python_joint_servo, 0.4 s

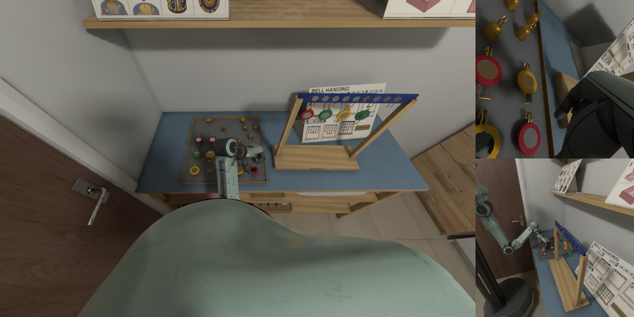R joints 15 6 124 -41 -107 16, 447 -233 868, -30 -19 -93, 52 -85 0, 46, tips 20 12 149, 19 101 150, 8 53 89, -14 49 79. Torso joints 583. Base. Camera 96 -23 1549, 51 -18 -84, -33 -94 0
arm.servo_j([0.257, 0.111, 2.161, -0.713, -1.871, 0.278])
arm.gripper.move(0.046)
arm.move_thumb(0.020, 0.012, 0.149)
arm.move_index(0.019, 0.101, 0.150)
arm.move_middle(0.008, 0.053, 0.089)
arm.move_ring(-0.014, 0.049, 0.079)
torso.move(0.583)
base.move(0.000, 0.000, 0.000)

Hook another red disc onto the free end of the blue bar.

arm.servo_j([0.258, 0.099, 2.139, -0.702, -1.848, 0.300])
arm.gripper.move(0.045)
arm.move_thumb(0.020, 0.013, 0.149)
arm.move_middle(0.008, 0.052, 0.089)
